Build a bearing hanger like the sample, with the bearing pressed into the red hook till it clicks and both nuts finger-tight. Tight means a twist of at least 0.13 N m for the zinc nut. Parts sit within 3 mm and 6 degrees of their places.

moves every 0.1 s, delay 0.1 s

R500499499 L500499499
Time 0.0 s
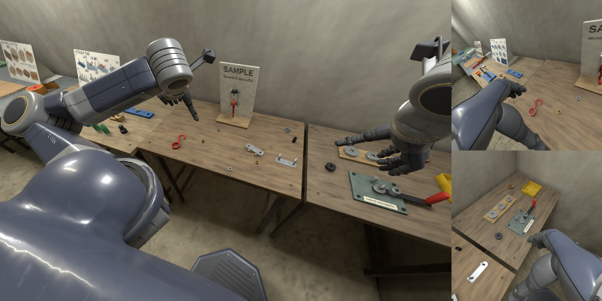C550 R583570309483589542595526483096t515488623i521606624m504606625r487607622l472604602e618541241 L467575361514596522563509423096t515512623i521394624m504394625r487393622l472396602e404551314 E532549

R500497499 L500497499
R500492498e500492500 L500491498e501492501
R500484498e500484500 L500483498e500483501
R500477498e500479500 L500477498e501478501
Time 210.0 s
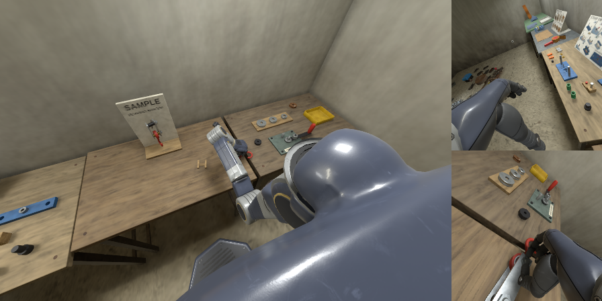C553 R517666370499600501596500527006t517532607i518560609m507545564r490541558l478541552e524631289 L358574223479597516582508557096t515512623i521394624m504394625r487393622l472396602e402544155 E464553

R499500500498523500500
R500500500
hold
Rt501501499i501495498r500501500
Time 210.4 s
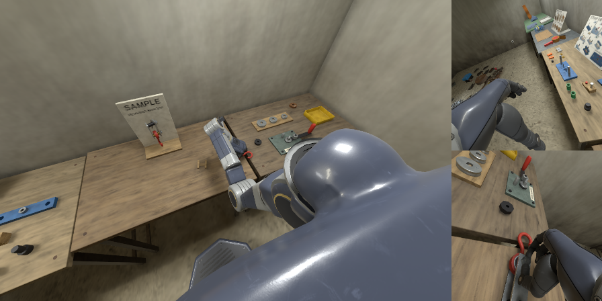C553 R517666370500600500600500498006t517532607i518560609m507545564r490541558l478541552e517627298 L359574222479597516582508557096t515512623i521394624m504394625r487393622l472396602e403544155 E464553

Rt500500499i500497498m500499501l500500501
R500500500500500500500i500498499m500500501
Rt499500500i500499500m500501500r500499500l501500500
Rt500499500i500501500m500501499l500500499
Rt500497500i500503500
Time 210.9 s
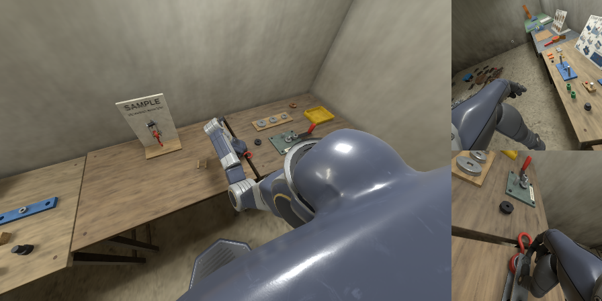C553 R517666370500600500600500498006t517531606i518561609m507545565r490542558l478541553e517627298 L358574222479597516582508557096t515512623i521394624m504394625r487393622l472396602e402544155 E464553

Rt500496500i500504499
Rt500495501i500506500m500499502r500500501l500500501
Rt500498500m500499505r500499504l501498503
Rt500499500i499502500m500500506l500499503
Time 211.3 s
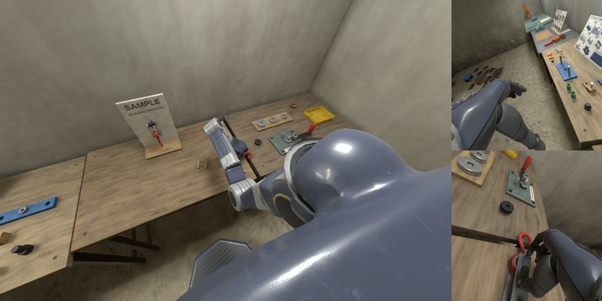C553 R517666370500600500600500498012t517528606i518564608m507545564r490541558l478541552e517627298 L359574222479597516582508557096t515512623i521394624m504394625r487393622l472396602e403544154 E464553

R502499499500492500500m500500506r500498503l501498503
R502500500500472500500m500499505r500500502l501498503
R503501500500456500500r500500502l501499503
R502500500500450500500r500500502
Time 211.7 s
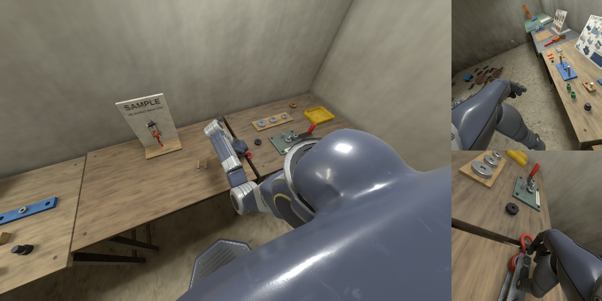C553 R517666370500600500598500517015t517526607i517567608m507544572r490539562l479539556e520629294 L359574222479597516582508557096t515512623i521394624m504394625r487393622l472396602e403544154 E464553

R502499500500449500500r500500502
R501500501500448500500r500500502l500500501
R501500501500450501500l500500501
R501499501501453501500r500501501
